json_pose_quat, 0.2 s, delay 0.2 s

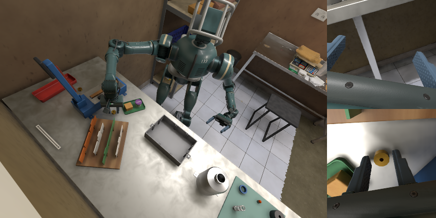R 536 -374 821, -1 0 -100, 35 -94 0, 36. L 382 277 744, 76 -65 -7, -61 -67 -42, 110. Base. Camera 975 -131 1585, -59 3 -81, -21 96 19
{"right": {"position": [0.536, -0.374, 0.821], "rotation": [0.002, -0.984, -0.177, 0.003], "gripper": 0.036}, "left": {"position": [0.382, 0.277, 0.744], "rotation": [0.094, 0.614, -0.397, 0.676], "gripper": 0.110}, "base": [0.000, 0.000, 0.000]}

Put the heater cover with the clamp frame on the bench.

{"right": {"position": [0.535, -0.376, 0.859], "rotation": [-0.011, -0.992, -0.107, -0.061]}}
